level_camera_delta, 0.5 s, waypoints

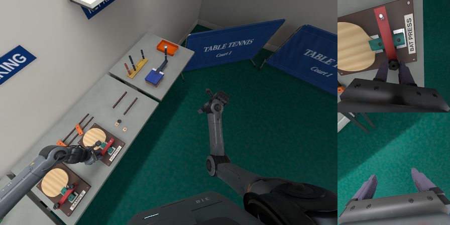R 268 768 334, -13 98 14, 81 2 58, 94. L -460 793 6, 0 100 0, 59 0 -81, 30. Base. Camera 864, 0 93 36, 100 0 0

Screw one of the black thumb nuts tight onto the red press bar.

R500500499 L500501499500526500512 B500500500
